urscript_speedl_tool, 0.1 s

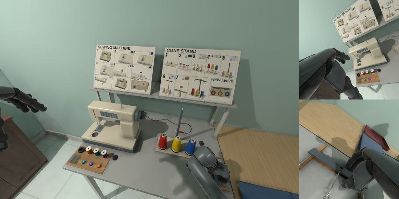R 368 705 305, 3 100 8, 97 -1 -24, 36, tips 17 21 123, 26 73 124, 6 73 125, -15 73 121. L -315 210 204, 4 100 6, 13 5 -99, 96, tips 17 13 122, 29 -106 123, 6 -107 125, -18 -107 121. Base. Head -3 34. Camera 728, 0 56 83, 100 0 0

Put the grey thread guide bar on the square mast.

speedl(in_tool([0.000, 0.000, 0.000, 0.00, 0.00, 0.00]), a=5) # right
rq_move(184) # right
set_thumb([0.000, 0.000, 0.000]) # right
set_index([0.000, 0.000, 0.000]) # right
set_middle([0.000, 0.000, 0.000]) # right
set_ring([0.000, 0.000, 0.000]) # right
speedl(in_tool([0.000, 0.000, 0.000, 0.00, 0.00, 0.00]), a=5) # left
rq_move(0) # left
set_thumb([0.000, 0.000, 0.000]) # left
set_index([0.000, 0.000, 0.000]) # left
set_middle([0.000, 0.000, 0.000]) # left
set_ring([0.000, 0.000, 0.000]) # left
set_base([0.000, 0.000, 0.00])
set_head([0.00, 0.00])
